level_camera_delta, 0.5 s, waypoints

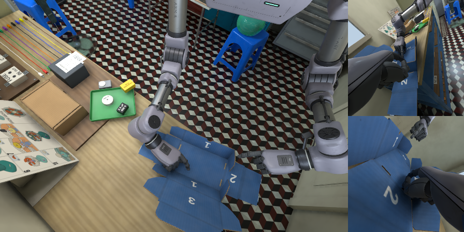R 38 710 126, 13 90 -42, 89 -29 -35, 0, tips 33 78 95, 26 110 121, 5 40 64, -11 38 58, -27 36 55. L 345 624 131, -20 98 2, 98 20 -4, 0, tips 33 -78 94, 26 -110 121, 5 -40 64, -11 -37 59, -27 -36 55. Base. Camera 1506, 5 89 45, 100 -6 0

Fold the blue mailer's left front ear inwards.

R498509504502500504500t500500500i498485504m500500500r500500500l500500501 L491493510499500501500t500500500i500499500m500500500r500500500l500500500
